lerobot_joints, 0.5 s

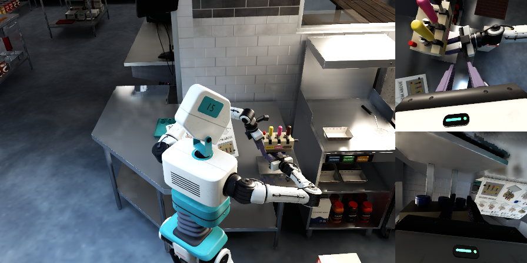R joints 72 50 -96 89 13 19 60, 606 -75 105, 50 84 -18, -86 51 -1, 35. L joints 114 4 -89 88 96 -80 53, 461 -104 236, 32 -20 -93, -54 -84 0, 40. Torso joints 381. Base. Camera -924 -775 1397, 64 52 -56, 61 -79 -4
{"right_j1.pos": 71.9, "right_j2.pos": 50.0, "right_j3.pos": -95.7, "right_j4.pos": 89.2, "right_j5.pos": 13.4, "right_j6.pos": 18.9, "right_j7.pos": 59.7, "right_grip.pos": 27, "left_j1.pos": 113.5, "left_j2.pos": 4.3, "left_j3.pos": -88.8, "left_j4.pos": 88.2, "left_j5.pos": 95.8, "left_j6.pos": -80.1, "left_j7.pos": 52.9, "left_grip.pos": 31, "t1.pos": 380.7, "forward.pos": 0.0, "left.pos": 0.0, "turn_left.pos": 0.0}

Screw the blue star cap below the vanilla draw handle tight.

{"right_j1.pos": 71.4, "right_j2.pos": 55.4, "right_j3.pos": -96.0, "right_j4.pos": 92.3, "right_j5.pos": 12.8, "right_j6.pos": 21.3, "right_j7.pos": 59.3, "right_grip.pos": 27, "left_j1.pos": 113.5, "left_j2.pos": 4.3, "left_j3.pos": -88.8, "left_j4.pos": 88.2, "left_j5.pos": 95.8, "left_j6.pos": -80.1, "left_j7.pos": 52.9, "left_grip.pos": 31, "t1.pos": 380.7, "forward.pos": 0.0, "left.pos": 0.0, "turn_left.pos": 0.0}
